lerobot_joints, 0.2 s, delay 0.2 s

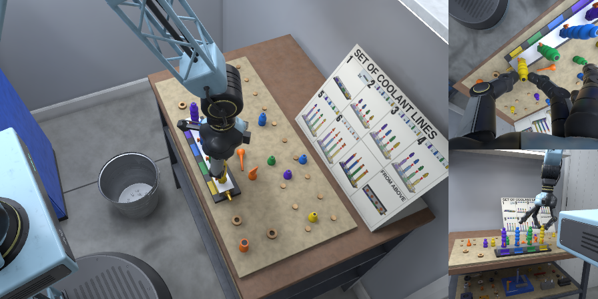R joints -11 28 -18 128 27 25 -72, 569 -23 150, 4 5 -100, 74 67 6, 15, tips 0 -20 176, 30 116 163, 0 18 178, -30 116 163. Torso joints 582. Base. Camera 298 -450 957, 30 47 -83, 84 -54 0
{"j1.pos": -11.0, "j2.pos": 28.2, "j3.pos": -17.6, "j4.pos": 128.1, "j5.pos": 27.0, "j6.pos": 25.2, "j7.pos": -71.6, "grip.pos": 10, "thumb_x.pos": 0.0, "thumb_y.pos": -20.3, "thumb_z.pos": 176.1, "index_x.pos": 30.3, "index_y.pos": 116.3, "index_z.pos": 163.4, "middle_x.pos": 0.0, "middle_y.pos": 18.2, "middle_z.pos": 178.2, "ring_x.pos": -30.3, "ring_y.pos": 116.2, "ring_z.pos": 163.2, "t1.pos": 581.8, "forward.pos": 0.0, "left.pos": 0.0, "turn_left.pos": 0.0}

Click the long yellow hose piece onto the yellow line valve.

{"j1.pos": -9.5, "j2.pos": 29.9, "j3.pos": -15.9, "j4.pos": 128.0, "j5.pos": 28.3, "j6.pos": 23.4, "j7.pos": -72.8, "grip.pos": 0, "thumb_x.pos": 0.0, "thumb_y.pos": -15.3, "thumb_z.pos": 174.6, "index_x.pos": 30.3, "index_y.pos": 115.6, "index_z.pos": 164.1, "middle_x.pos": 0.0, "middle_y.pos": 10.3, "middle_z.pos": 175.7, "ring_x.pos": -30.3, "ring_y.pos": 116.3, "ring_z.pos": 163.2, "t1.pos": 581.4, "forward.pos": 0.0, "left.pos": 0.0, "turn_left.pos": 0.0}
